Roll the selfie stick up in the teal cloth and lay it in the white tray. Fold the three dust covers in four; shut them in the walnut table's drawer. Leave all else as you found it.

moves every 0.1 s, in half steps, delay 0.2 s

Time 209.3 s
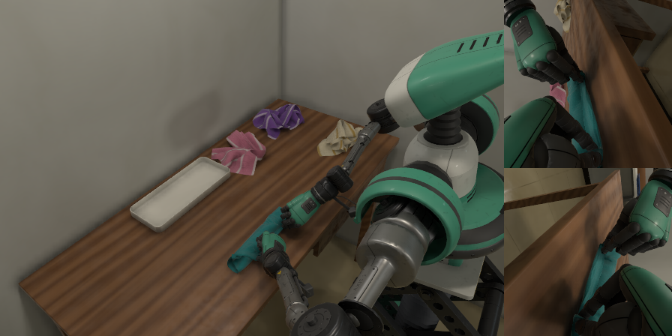C537 R520721468447577535443498418000t515541625i516555626m506545564r490542557l478542552e605671541 L501723436447577535457512410000t515460625i517446626m506456564r490458557l478459551e527641329

Rt500490500i499509500m500500502r500500502l500500504 L499500493t500510500i499490500m500501504
R503500502t500497500i499503500m500500502l500500502 Lt500504500i500497500r500500502l500500502
Rm500500502r500500502 L501500498m500499502r500500501
Rm500500502r500500502 Li500501500m500499502r500500501
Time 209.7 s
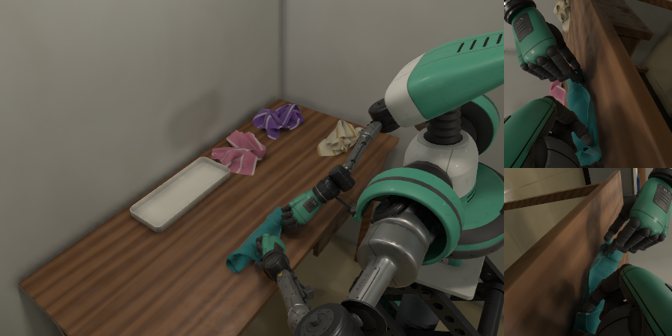C537 R521721469447577535443499418013t515527624i516567625m506543571r490540563l479539558e606671541 L500723434447577535457511410012t515473624i515433625m506458572r490460565l479461558e528640328

Lt500499500
Ri500499500
hold
Rm500501501
R503496499 L504496497
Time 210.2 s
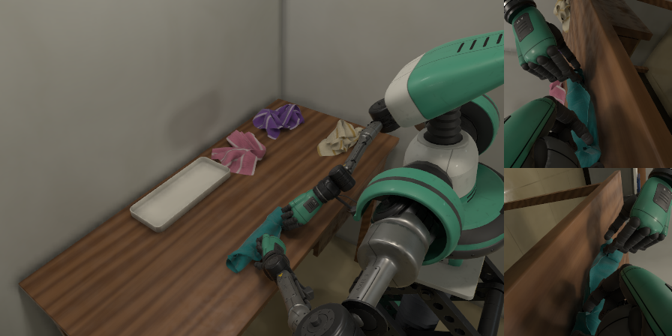C537 R522721469447577535443499418013t515527624i515567625m507543574r490540566l479539560e606671541 L501723434447577535457511410013t515473624i515433625m506456574r490460566l478461560e529640328

R505494498 L506492494
R506492497 L509488492
R509492496 L513486489
R510490494 L513484489
R512488495 L512480491499498497500
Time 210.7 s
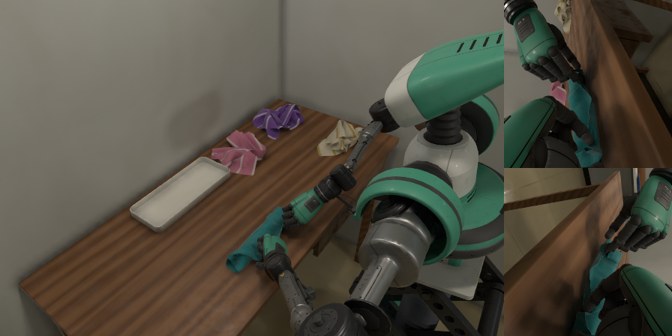C537 R522721468447577535443499418013t515527624i515566625m507544574r490540566l479539560e607671542 L502721433447577535457511410013t515473624i515433625m506456574r490460566l478461560e530638327

R512486495 L506478494500492491500
R513486498e502490505 L501476498499488486500
R511482504497502498500e502484508 L495472504497486480500
R511480509494502494500 L493470508498482476500
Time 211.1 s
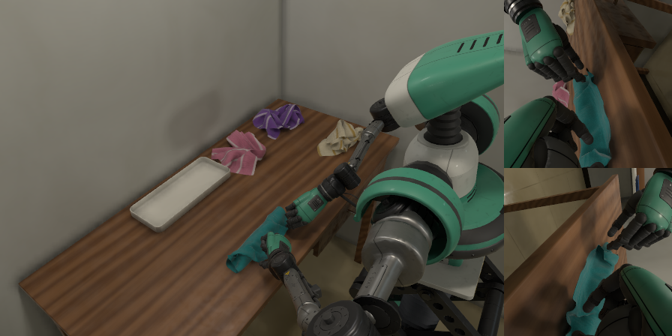C537 R525718467447577535443499418013t515527624i515566625m507544574r490540566l479539560e607670542 L504717431449579533461513409013t515473624i515433625m506456574r490460566l478461560e532632326

R510476515492502491500 L490468510498480476500
R510470519490504490500 L489468512499480477500
R509470525489504487500 L490472513499480477500
R508472530489504487500 L490476513498478478500
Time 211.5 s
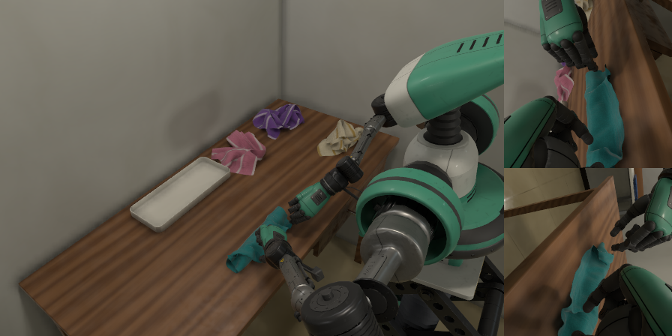C537 R527714469450580533442497418013t515527624i515566625m507544574r490540566l479539560e609666545 L503712432458587526475516405013t515473624i515433625m506456574r490460566l478461560e530625329

R506476533489504487500 L492484518497476480500
R505482535487504486500 L493490521497474485500
R502486540488504484500 L492496523498472487500
R503492543490504485500 L493498524498472487500
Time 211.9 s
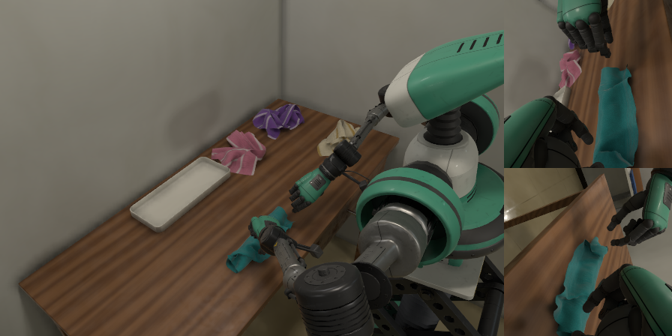C537 R530708475459587527440496420013t515527624i515566625m507544574r490540566l479539560e614659549 L501707435469594518494517402013t515473624i515433625m506456574r490460566l478461560e526620333

R502496545490502485500 L493498524496472486500
R501498547489502487500 L492498523495470488500e505642496
R500498546489504487500 L493500521495470488500e510650510
R501500544490504485500 L493498524497472489500e508632527
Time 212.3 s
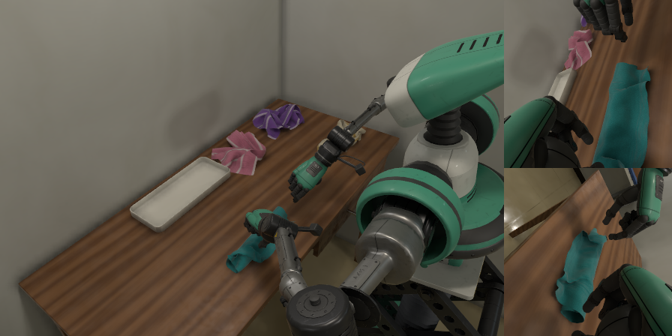C537 R531707484469593521437497422013t515527624i515566625m507544574r490540566l479539560e620654551 L500707440477597510516514402013t515473624i515433625m506456574r490460566l478461560e524637331

R501500547492502486500 L493500524496472486500
R501500547492502486500 L493500524496470486500
R501502547490504485500 L493500524495470488500
R501502547490504485500 L494498522495472488500
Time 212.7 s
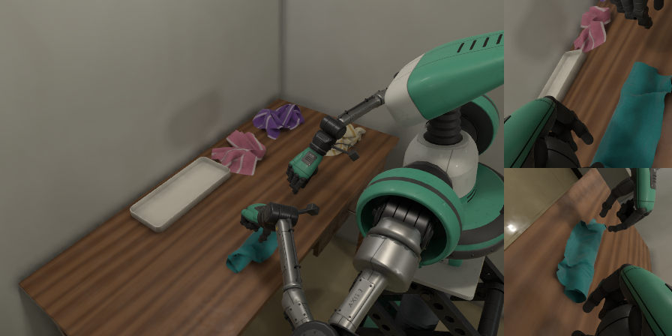C537 R531707493479597514435497424013t515527624i515566625m507544574r490540566l479539560e625650553 L499707444485599502539508408013t515473624i515433625m506456574r490460566l478461560e526665337

R502500545490504485500 L494498522495472488500
R502500542492502486500 L492500523495472488500
R501500539491502488500e502494501 L492500523496472486500
R501500535492502489500e502494501 L493500521498472487500
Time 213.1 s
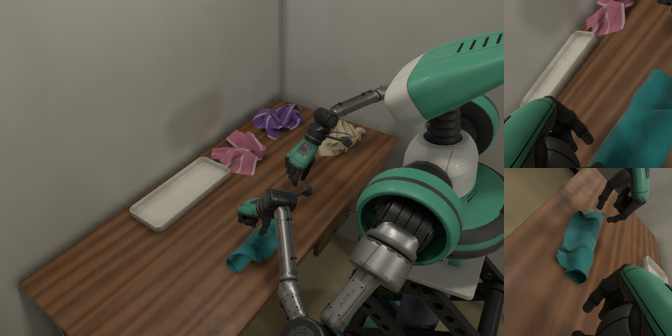C537 R532707503490599507433499426013t515527624i515566625m507544574r490540566l479539560e627649553 L498707449495600497558501419013t515473624i515433625m506456574r490460566l478461560e523678348

R500500528495502493500e500498500 L496500519497476489500
R501500519496502495500 L497500514498480492500
R500500512497502496500 L498498508497488496500
R502500505499500497500 L498498503498494499500
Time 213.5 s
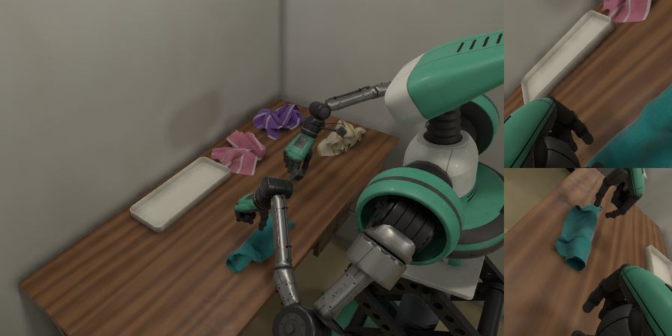C537 R533707511498600501432499427013t515527624i515566625m507544574r490540566l479539560e627648553 L497707454505600494573492432013t515473624i515433625m506456574r490460566l478461560e521684360

L499500502
hold
hold
hold
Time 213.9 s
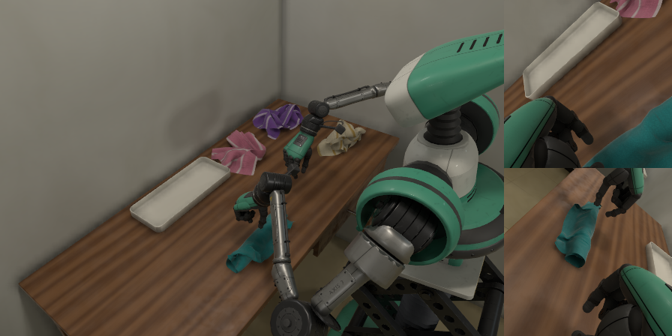C537 R533707512500600500432500427013t515527624i515566625m507544574r490540566l479539560e627649553 L497707455508599493577490437013t515473624i515433625m506456574r490460566l478461560e520686363

Lt500501501i500498501m500500501
Lt500509502i500489502m499499511r500501505l501500501
Lt499523502i500475502m498490532r499499524l502503513
Lt500533499i503469499m497462546r497473550l499491538
Lt500530497i503475497m498441537r497444549l493459546
Li505485497m500449518r499443529l491435528
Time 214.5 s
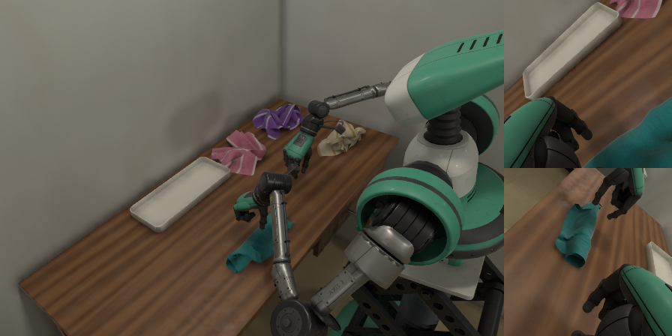C537 R533707512500600500432500427013t515527624i515566625m507544574r490540566l479539560e627649553 L497707455507599493577490437029t515482626i515421628m506456588r490462574l480462563e520686363

Lm501475502r500460506l494447505
Lm500491499r500481498l499473493
Lr500490498l501491496
Lm500497500l500495498
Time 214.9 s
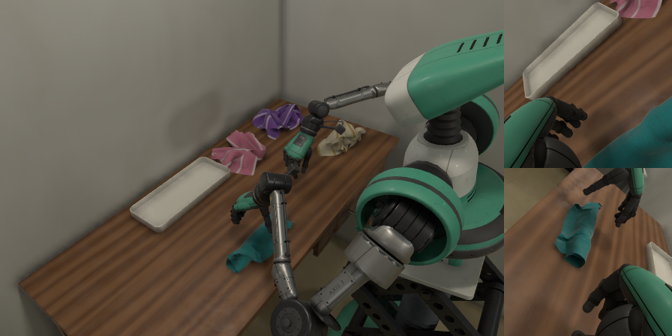C537 R533707512500600500432500427013t515527624i515566625m507544574r490540566l479539560e627649553 L497707455508599493577490437096t515511623i520396625m504397626r488403623l471405607e520686363

L500502500t500495501i500505500m500508500r500506500l500507504
L501506498t500490501i500511500m500513500r500512500
L503512499t500486501i500510500m500512500r500512500l501509504
L503516499t500487500i501506499m500512500r500512500l501506503
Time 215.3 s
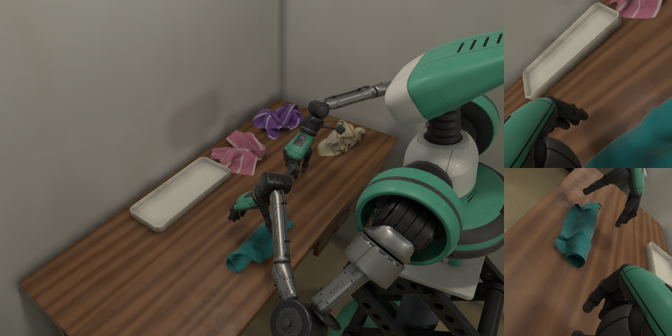C537 R533707512500600500432500427013t515527624i515566625m507544574r490540566l479539560e627649553 L496707455507600493577490437096t515511623i521398625m504396625r488395622l472398603e520686363

L503520499t500494500i501502499m500505500r500505500l500503501
L503520499t500495500i500504500m500505500r500505500l500505502
L502520501502500501500i500505500r500503500
L502522501t500496500i500501500m500501500
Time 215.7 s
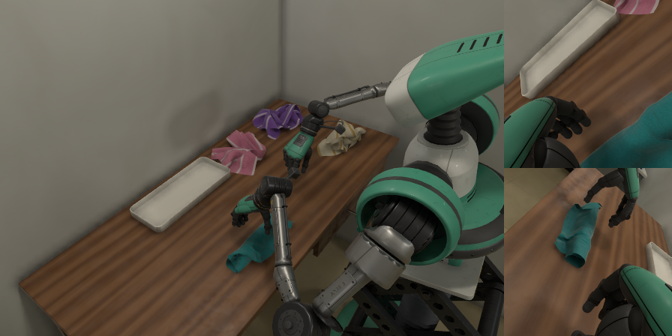C537 R533707512500600500432500427013t515527624i515566625m507544574r490540566l479539560e627649553 L497711455508599493577490437071t515495624i521409626m504412625r488410622l473409608e521686362

L503522499t500490500i500504500m500503500
L503520499t500498500i500501500m500501500
L501520498502500501500t500502500l500499499
L500518500m500499500
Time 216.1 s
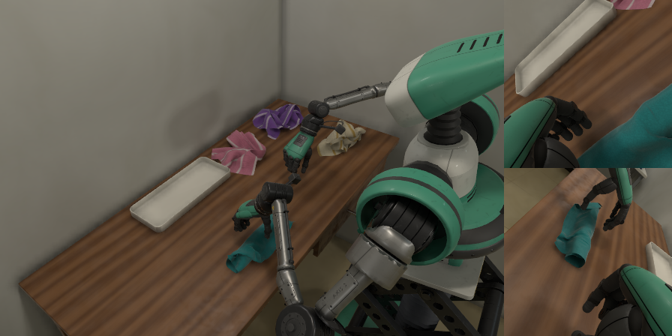C537 R533707512500600500432500427013t515527624i515566625m507544574r490540566l479539560e627649553 L497715455507600494577491437063t515490624i521412625m504414625r488413622l472412610e523687361

L500518500l500498499
L500518500502500501500l499496499
L500516500l499496499
L500512500
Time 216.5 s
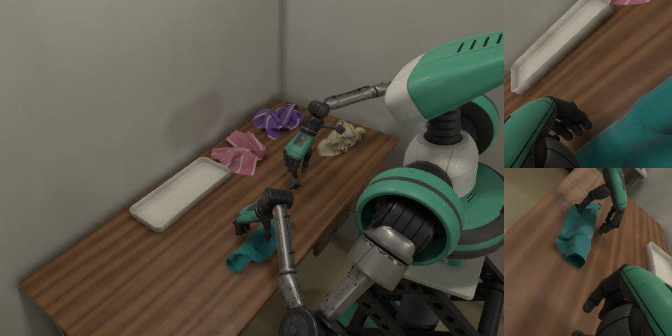C537 R533707512500600500432500427013t515527624i515566625m507544574r490540566l479539560e627649553 L498720455507600495577491437063t515492624i521414625m504414625r488413622l473414610e525688359

L503508499
L501506498
L500502500l500501500
hold
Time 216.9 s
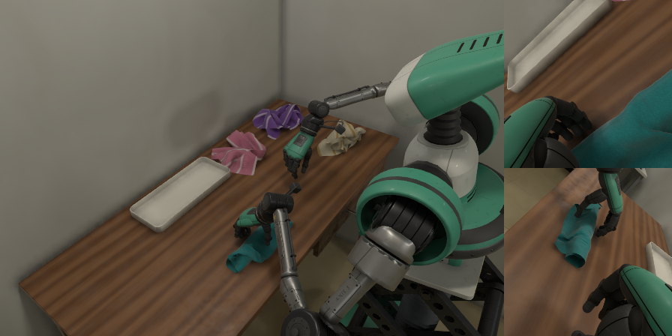C537 R533707512500600500432500427013t515527624i515566625m507544574r490540566l479539560e627649553 L498723455506600495577492437064t515492624i521414625m504414625r488413622l472410609e526688359

hold
hold
Lt500495500i500505500m500505500r500505500l500506500
hold
L500500500498500499500i500505500m500505500r500505500l500505500
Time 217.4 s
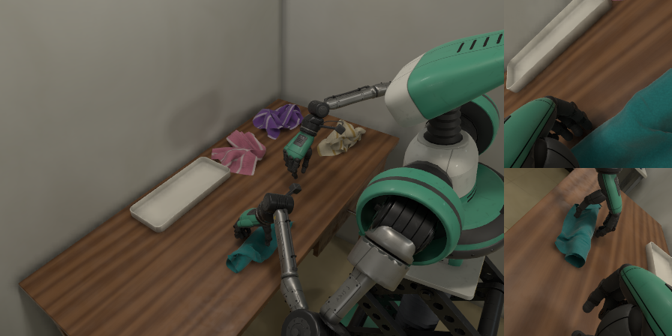C537 R533707512500600500432500427013t515527624i515566625m507544574r490540566l479539560e627649553 L498723455506600495577492437064t515492624i521414625m504414625r488413622l472411609e526688359

Lt500496500i500505500m500505500r500505500l500505500
L500500500497500496500t500496500i500505500m500505500r500505500l500505500
L500500500496500495500t500496500i500505500m500505500r500505500l500505500
L499500502496500495500t500496500i500505500m500505500r500505500l500505500
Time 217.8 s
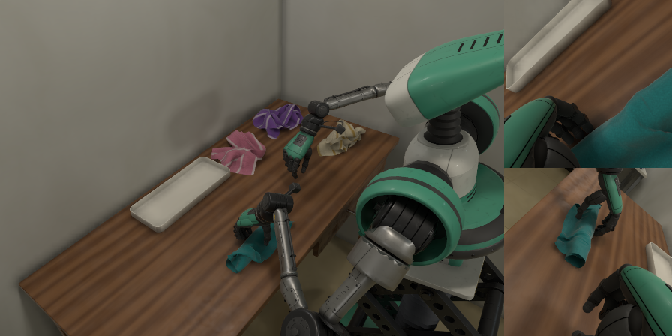C537 R533707512500600500432500427013t515527624i515566625m507544574r490540566l479539560e627649553 L498723455507600495577491437053t515487624i521420625m504420625r488419622l472418609e526689359

L499500502497500496500t500496500i500505500m500505500r500505500l500505500
L500500500497500496500t500496500i500505500m500505500r500505500l500505500
L500502500497500496500t500496500i500505500m500505500r500505500l500505500
L500502500497500496500t500495500i500505500m500505500r500505500l500505500
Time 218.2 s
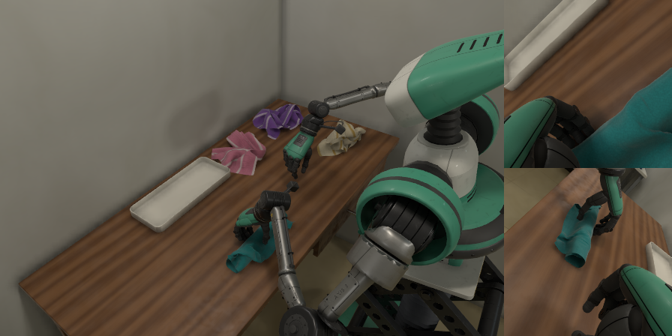C537 R533707512500600500432500427013t515527624i515566625m507544574r490540566l479539560e627649553 L498723455510599492577487437041t515482625i521426625m504426625r488426622l472425609e525689361

Lt500495500i500506500m500505500r500505500l500505500
Lt500495500i500506500m500505500r500505500l501505500
Lt500494500i500507500m500505500r500505500l501505500
Lt500496500i500508500m500506500r500505500l500505500
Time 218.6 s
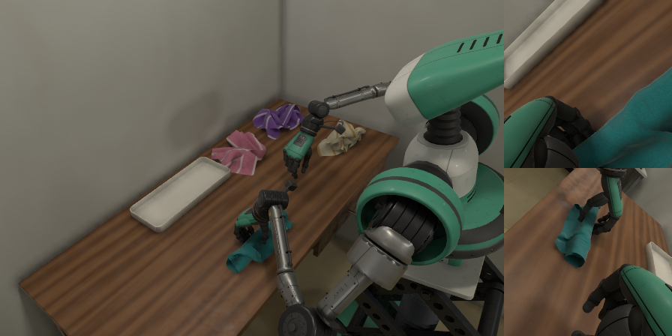C537 R533707512500600500432500427013t515527624i515566625m507544574r490540566l479539560e627649553 L498724455512599490576484438032t515478625i521431626m504432625r488432622l472432609e524689362

Lt500497499i500509499m500506499r500505500l500505500
Li500504499m500507499r500506500l500505500
Lm500507499r500506500l500505500
Lm500507499r500506499l500505500
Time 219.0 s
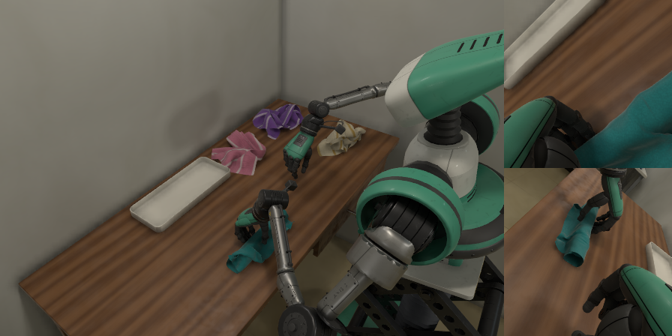C537 R533707512500600500432500427013t515527624i515566625m507544574r490540566l479539560e627649553 L498723455512599491577485437031t515481625i521435627m504436626r488437622l472438609e524689362

Lt500494499m500507499r500507499l500505500
Lt500488498i500506498m500503498r500504499l500501500
Lt500478496i499511497m501505497
Lt501468492i499515495m501507496
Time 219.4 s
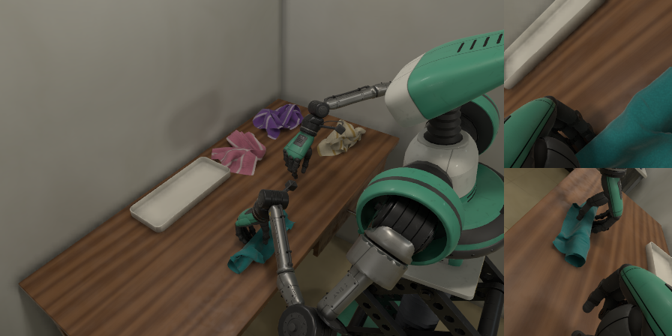C537 R533707512500600500432500427013t515527624i515566625m507544574r490540566l479539560e627649553 L498723455512599490576485437030t516483625i521437626m503439627r487442622l472444609e524689362

Lt501467491i499516495m501508497
Lr501504499
Li499517494r501505498
Lt501467491m500510496l500501500
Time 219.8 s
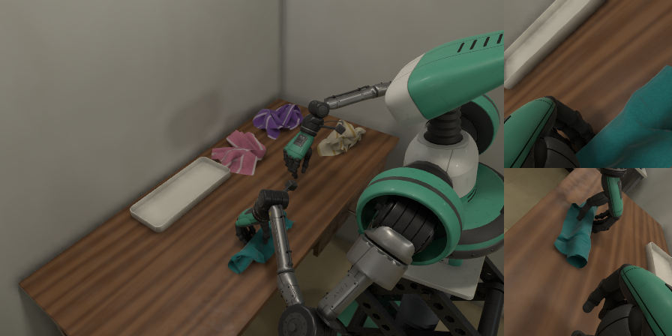C537 R533707512500600500432500427013t515527624i515566625m507544574r490540566l479539560e627649553 L498723455512599490576485437029t517482625i521437626m504439626r487442622l472444609e524689362

Li499518494
hold
Lm501510496
L498500499l501501500
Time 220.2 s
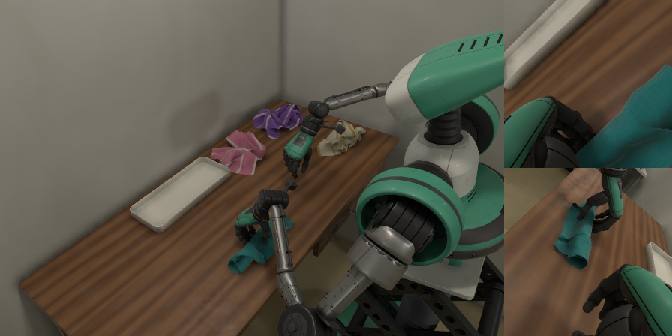C537 R533707512500600500432500427013t515527624i515566625m507544574r490540566l479539560e627649553 L498723455512599491576485437029t517482625i521437626m503439626r487442622l472445609e524689362

L498494499
L500486500501500503500
L501476498503500504500i500519494
L501468498502500505500
L503464499503500506500m501511496
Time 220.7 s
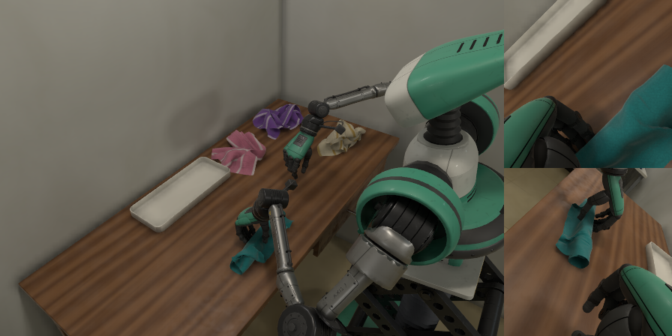C537 R533707512500600500432500427013t515527624i515566625m507544574r490540566l479539560e627649553 L498722455512599491576485437028t517481625i521437626m504439626r487442622l473446609e524689362

L502464501503500506500t500466490i498520493l500501500
L495466504503500506500m500512496
L487468511505500507500t501465490
L474474522505502507500l500501500
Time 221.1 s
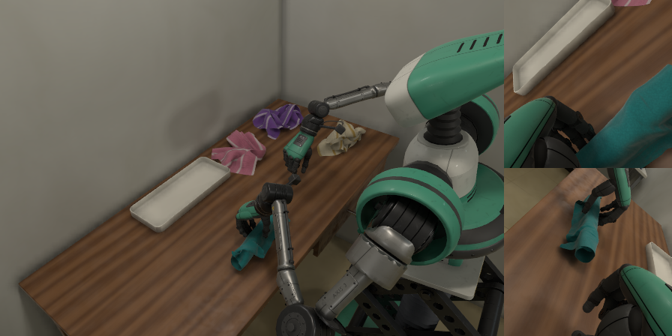C537 R533707512500600500432500427013t515527624i515566625m507544574r490540566l479539560e627649553 L498715455507599493577490437028t517481625i522437627m504439626r487442622l473446609e523687361

L463482530507502508500
L454486534506502510500l500501500
L452488537506504510500t500464490i500521493
L450488541508504511500
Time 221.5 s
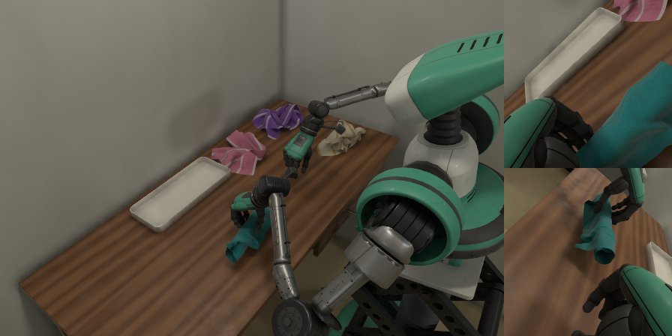C537 R533707512500600500432500427013t515527624i515566625m507544574r490540566l479539560e627649553 L492710460501600497577497436028t518481625i521437627m503440627r487443622l473447609e521687365

L450488541508502511500i499521493m501512495
L449488538508502511500l500501500
L449488538508504511500m501512495
L451488539508504511500
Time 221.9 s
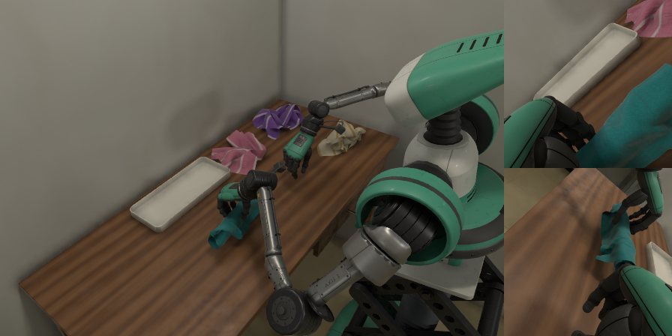C537 R533707512500600500432500427013t515527624i515566625m507544574r490540566l479539560e627649553 L481708468494600501575506434028t517482625i523438627m503441627r487443622l473448609e518687372

L451488539508502511500
L451490539508502511500
L451488539508502511500t502462489i498521492
L451488539509504512500e487490527
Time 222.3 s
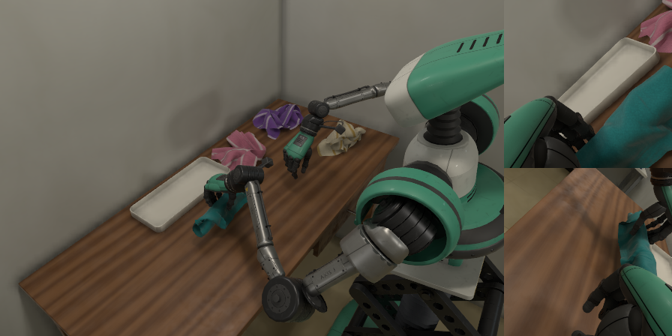C537 R533707512500600500432500427013t515527624i515566625m507544574r490540566l479539560e627649553 L469705477486599507573515433028t516482625i522438627m503441627r488444622l473449609e516686379

L449490538508504514500e489488528
L449494538508502514500e492492530
L451496539509500512500
R500500500 L450498536511500513500
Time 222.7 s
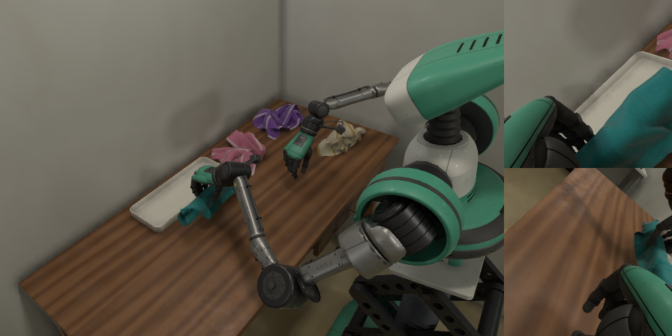C537 R533707512500600500432500427013t515527624i515566625m507544574r490540566l479539560e627649553 L458704486478597512569524432028t516482626i520438627m503441627r488444622l473449609e513684386

L449500538510502515500
L449502538510502515500
L449502538510502515500
L450502536510500515500
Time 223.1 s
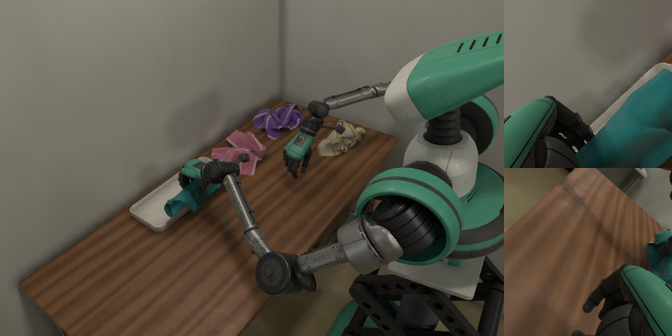C537 R533707512500600500432500427013t515527624i515566625m507544574r490540566l479539560e627649553 L446703495469593519566535434028t516482626i520438627m503441627r488444622l473449609e513683394

L452502537510500515500
L451504539510500515500
L450502536513502514500
L456502533509502512500
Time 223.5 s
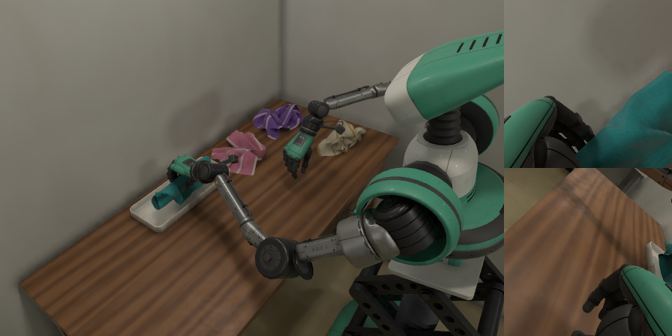C537 R533707512500600500432500427013t515527624i515566625m507544574r490540566l479539560e627649553 L435704504460588526561546436028t516482626i520438627m503441627r488444622l473449609e512681403

L465500526508500511500
L480500516m502512495
L492498507503500504500
L496496503
